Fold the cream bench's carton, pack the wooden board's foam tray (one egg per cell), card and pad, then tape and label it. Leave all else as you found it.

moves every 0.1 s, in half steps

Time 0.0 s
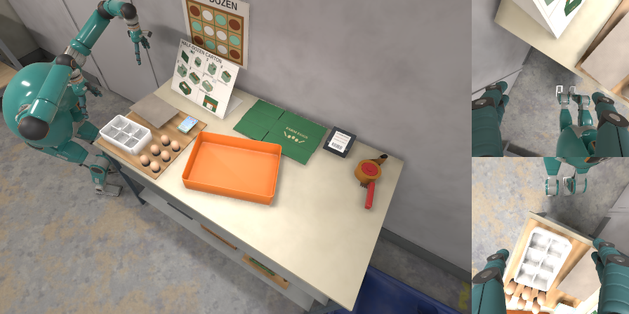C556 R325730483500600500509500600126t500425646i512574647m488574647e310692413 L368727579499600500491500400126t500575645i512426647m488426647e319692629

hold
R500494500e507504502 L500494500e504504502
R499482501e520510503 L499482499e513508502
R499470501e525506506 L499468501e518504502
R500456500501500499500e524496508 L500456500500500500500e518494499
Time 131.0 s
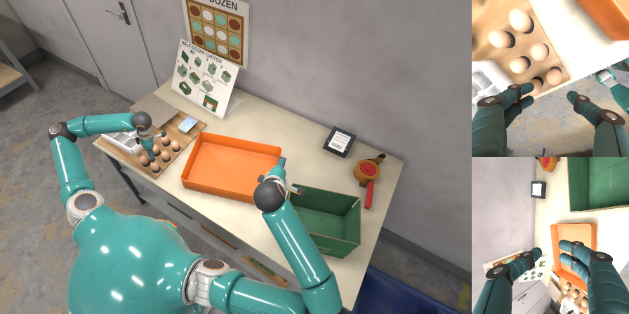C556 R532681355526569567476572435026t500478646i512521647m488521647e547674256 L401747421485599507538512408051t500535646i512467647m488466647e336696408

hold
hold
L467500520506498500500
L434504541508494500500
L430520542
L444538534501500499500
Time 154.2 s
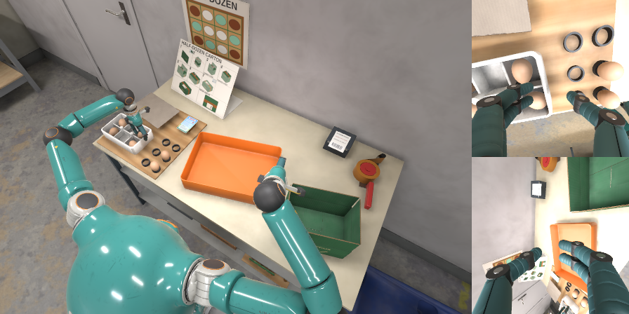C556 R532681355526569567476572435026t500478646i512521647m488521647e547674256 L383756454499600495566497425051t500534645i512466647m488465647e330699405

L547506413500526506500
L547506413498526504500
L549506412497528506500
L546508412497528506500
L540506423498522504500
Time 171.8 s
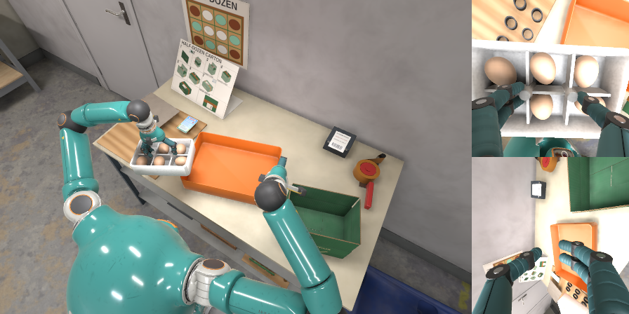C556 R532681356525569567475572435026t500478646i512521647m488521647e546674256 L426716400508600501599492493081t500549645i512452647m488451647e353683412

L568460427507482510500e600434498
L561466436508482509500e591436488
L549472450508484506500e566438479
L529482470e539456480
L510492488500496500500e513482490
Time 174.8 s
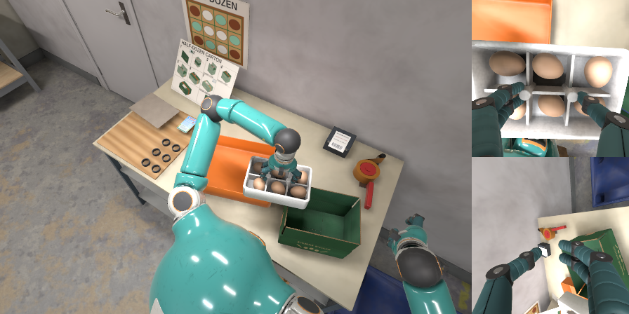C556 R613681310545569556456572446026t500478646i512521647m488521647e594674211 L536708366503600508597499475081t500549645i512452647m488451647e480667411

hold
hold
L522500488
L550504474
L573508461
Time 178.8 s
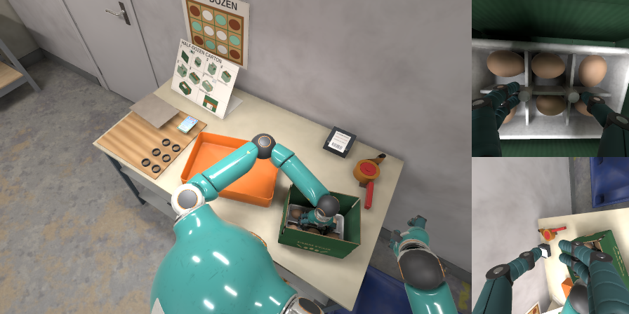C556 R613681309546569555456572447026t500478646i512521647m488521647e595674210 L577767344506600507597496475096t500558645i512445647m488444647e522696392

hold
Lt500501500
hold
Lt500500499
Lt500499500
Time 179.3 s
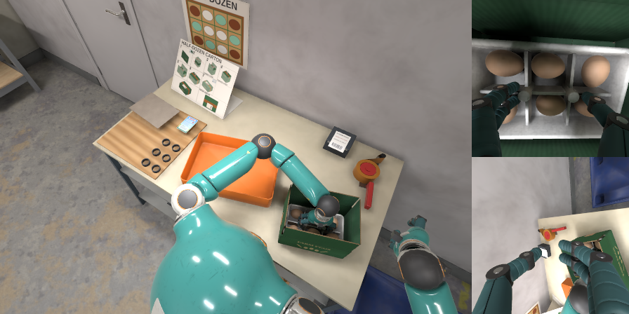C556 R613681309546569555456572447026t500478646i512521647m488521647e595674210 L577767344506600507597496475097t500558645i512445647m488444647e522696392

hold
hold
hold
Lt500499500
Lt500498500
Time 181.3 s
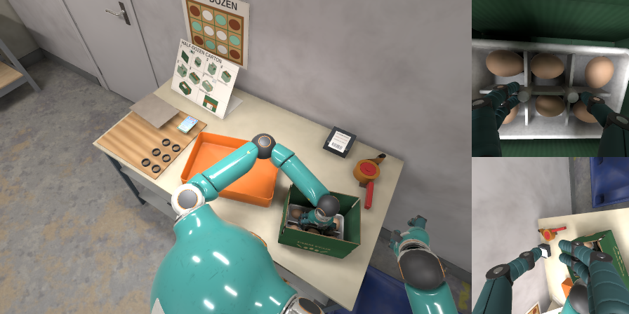C556 R614681309546569555456572447026t500478646i512521647m488521647e595674210 L577767344506600507597496475095t500557645i512445647m488444647e522696392

hold
hold
hold
hold
hold
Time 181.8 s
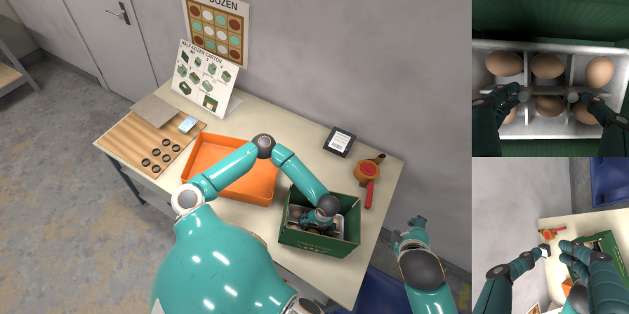C556 R614681309546569555456572447026t500478646i512521647m488521647e595674210 L577767344506600507597496475095t500557645i512445647m488444647e522696392

hold
Lt500497501
hold
hold
hold
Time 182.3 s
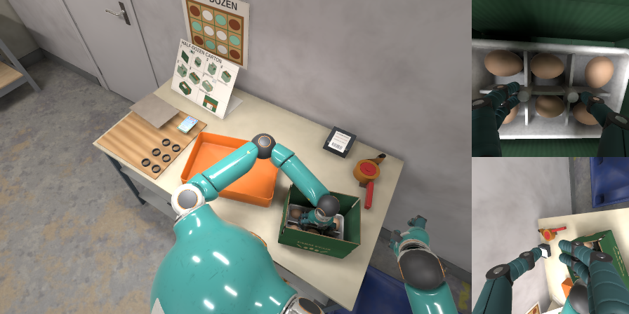C556 R613681309546569555456572447026t500478646i512521647m488521647e595674210 L577767344506600507597496475095t500557646i512445647m488444647e522696392

Lt500497500
hold
R509504495500506500500 L499490501
R529510484497516500500 L499462501
R542516477496522501500 L500430500t500501500
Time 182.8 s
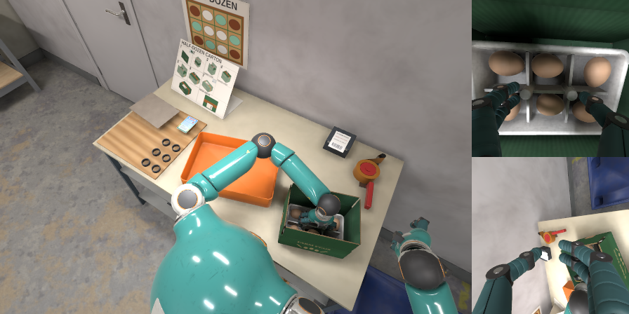C556 R616682307549570552453571449026t500478646i512521647m488521647e596675210 L577764344505600507597497475092t500554646i512445647m488444647e522694392

R543518478501524504500 L500406500t500502500
R530522494508518506500 L500394500
R508530520513504507500 L501392501
R485532545514494509500 L493400510499502499500t500493500i500508500m500508500
R464528564512484510500e511500517 L480418528497504494500t500488500i500512500m500512500
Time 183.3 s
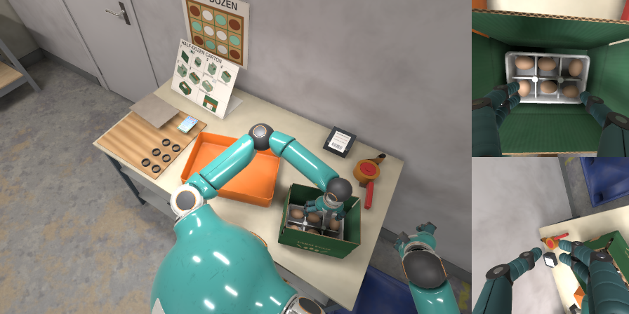C556 R622689308550570551444571458026t500478646i512521647m488521647e607688217 L577739344505600507597497474094t500556646i512445647m488444647e518680392

R451526577511480509500e531516545 L462438550495504491500i500512500m500512500
R447526584508480509500 L449460574492506488500i500512500m500512500
R446522582507480507500 L441474586492508486500t500497500i500512500m500512500e396500582
R441518581504482504500 L436478589492508486500t500496500i500512500m500512500e385504576
R439516578500484503500 L434480587492508486500t500494500i500512500m500512500e381512566
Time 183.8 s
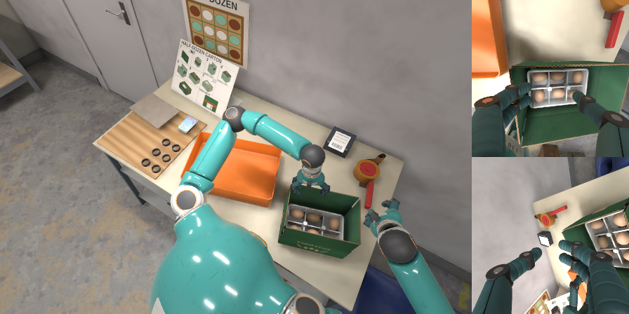C556 R607696332533568565447570453026t500478646i512521647m488521647e617695238 L563725364518598499593483469061t500543646i512465647m488465647e494677410

R439512575497484500500 L436484589492508486500t500489500i500512500m500512500
R437512576497486497500 L435488592490508484500t500488500i500511500m500511500
R437512576496488496500 L435492592490508484500t500488500i500505500m500505500
R434510576495488491500 L434496590492508486500t500491500i500501500m500501500
R434508576493490487500 L434498590492508486500t500496499i500504499m500504499
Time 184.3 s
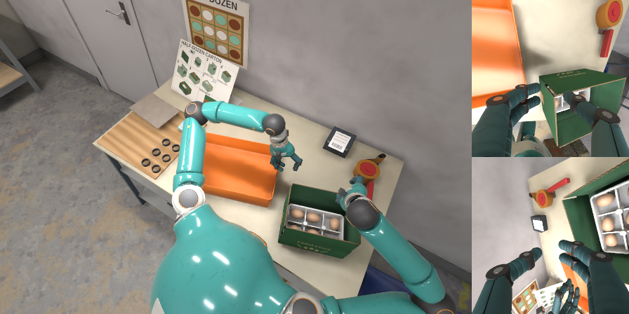C556 R589699353528570566456570444026t500478646i512521647m488521647e620695269 L545722389532594489587466464033t500527646i512477647m488477647e458684421

R440508571493492484500 L434500590492508486500t500497500i500502500m500502500
R450508558495494483500e474470580 L434502590492508486500t500497499m500502500e389504482
R465506539496496487500e478466546 L437506590490510484500t500493498i500503499m500504499
R484502515e488482520 L437514588490510484500t500499500i500501500m500501500
Re499496501 L438524586492508486500t500496499i500503499m500503499
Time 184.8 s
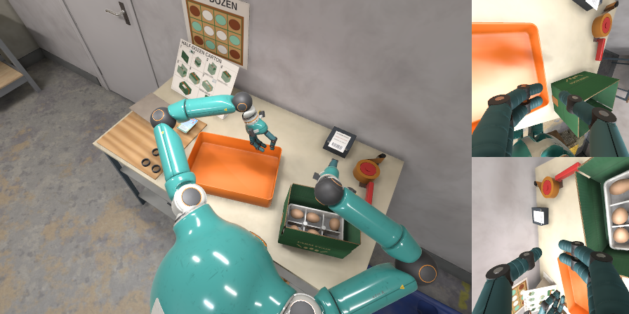C556 R578701366534569564468572439026t500478646i512521647m488521647e614688287 L527723413545587477577450461023t500521644i512481646m488481646e429687416

L441532583492508486500t500501501i500498501m500498501
R500500500500500500500 L440540582492508486500
L441548581492508486500
L440556579492510486500i500499500m500499500
L441558578492510486500
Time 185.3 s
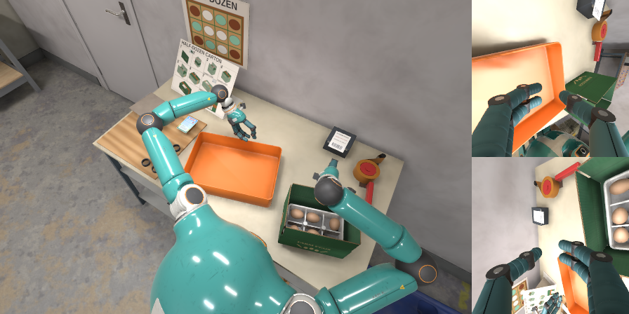C556 R578701366533569564468572439026t500478646i512521647m488521647e614688287 L513733433554578467567437461026t500522645i512479647m488479647e419688411

L447552572492508486500
L459544558495506489500
L471532539496504493500
L488514517
hold
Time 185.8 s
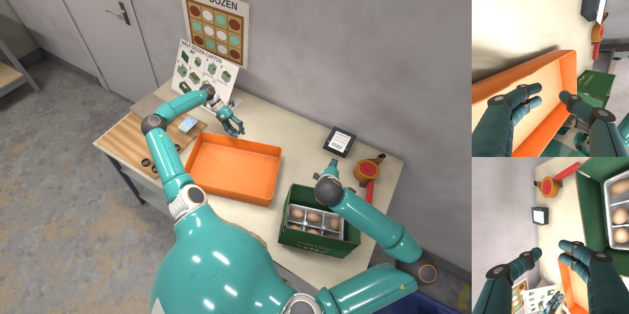C556 R578701367533569564467572439026t500478646i512521647m488521647e614688287 L501744448560569459558428462026t500522645i512479647m488479647e421694414

hold
L500500500
hold
hold
R503502500 L501500501
hold
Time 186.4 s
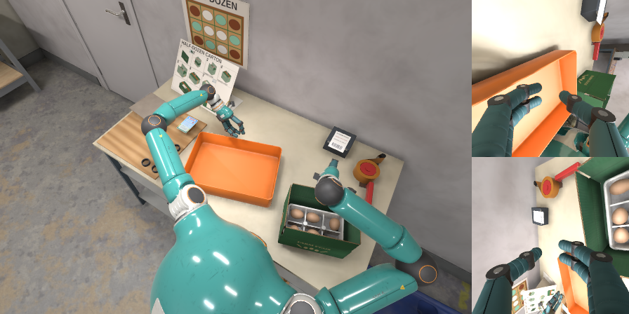C556 R578701366533569564467572439026t500478646i512521647m488521647e614688287 L502744449560569460558428462026t500522645i512479647m488479647e421694414

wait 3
B500501499
B499504499
L500500500 B497507499
B496509500
B495511499
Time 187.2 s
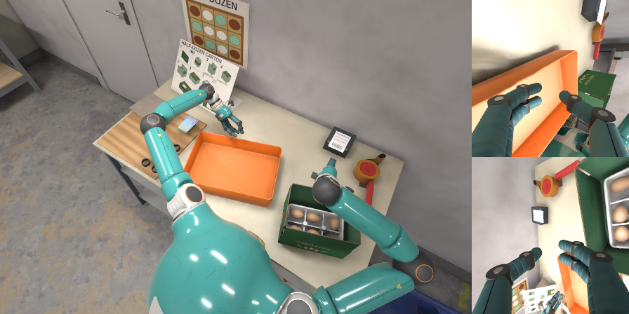C556 R576701367534569564467572439026t500478646i512521647m488521647e612688288 L500744450559569460558428461026t500522645i512479647m488479647e419694415

B495513499
B494515499
B493518498
B492520498
B491521498
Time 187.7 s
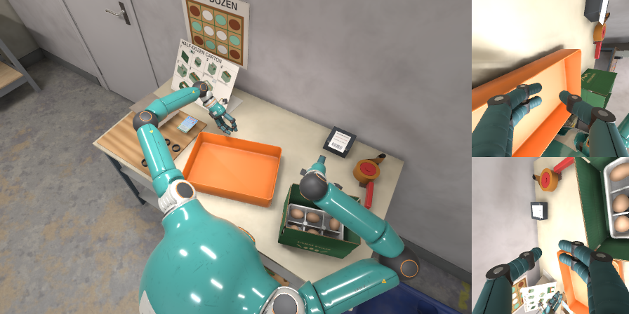C556 R568701371534569563467572439026t500478646i512521647m488521647e603688291 L492744453559569459558428461026t500522645i512479647m488479647e411694420

B491523498
B490525498
B489527497
B488529497
B488530497
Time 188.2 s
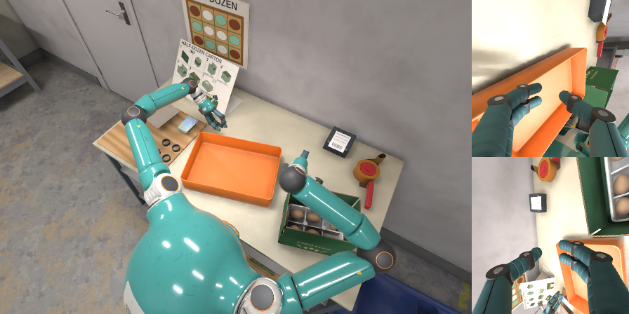C556 R554701376534569563466572439026t500478646i512521647m488521647e589688296 L479744460559569459557428461026t500522645i512479647m488479647e398694427

B488532497
R500500500 B487533497
B486534497
B486535497
B485536497
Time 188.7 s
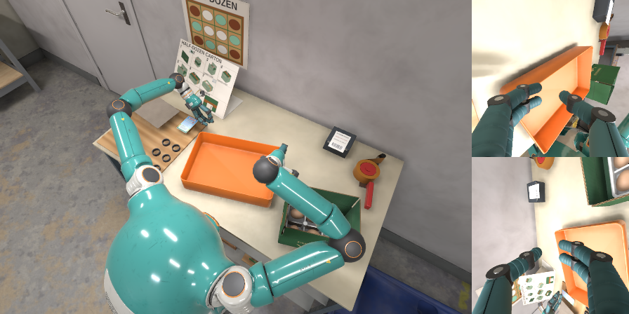C556 R537701383535569563466572440026t500478646i512521647m488521647e571688303 L463744468558569458557428460026t500522645i512479647m488479647e381694436

B485537497
B485538496
B485539496
B484540496
B484540497
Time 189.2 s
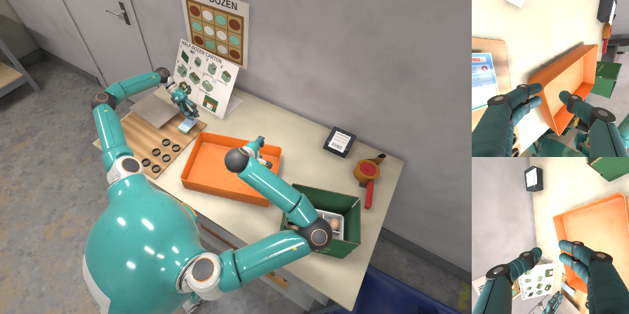C556 R518701392536569562465572440026t500478646i512521647m488521647e550688311 L445744477558569457556428459026t500522645i512479647m488479647e363694447

B484539497
B484539496
B484540496
B484540496
B484539497
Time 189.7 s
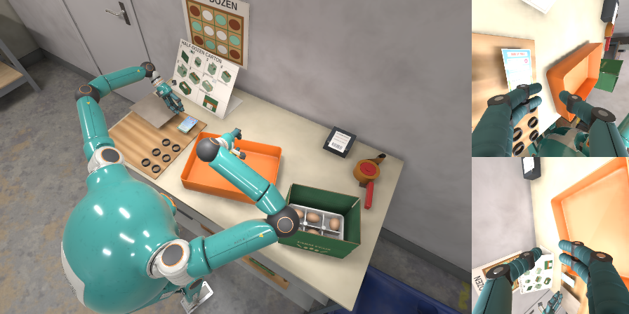C556 R497701401537569562464572441026t500478646i512521647m488521647e529688320 L426744488557569456556428458026t500522645i512479647m488479647e343694458

B485539497
B485538496
B485537496
B485537497
B486536497
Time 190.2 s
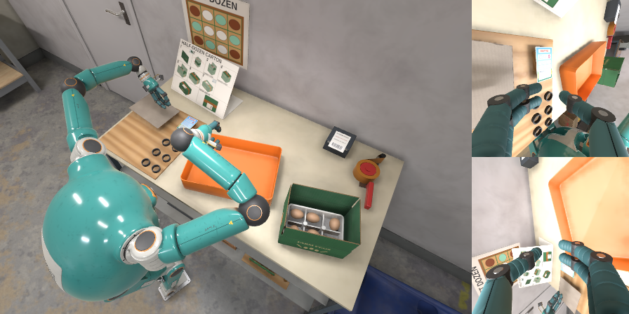C556 R478701410538569561463572441026t500478646i512521647m488521647e508688329 L408744498557569456555428458026t500522645i512479647m488479647e325694469

B486534497
B487533497
B487532497
B488531497
B488529497
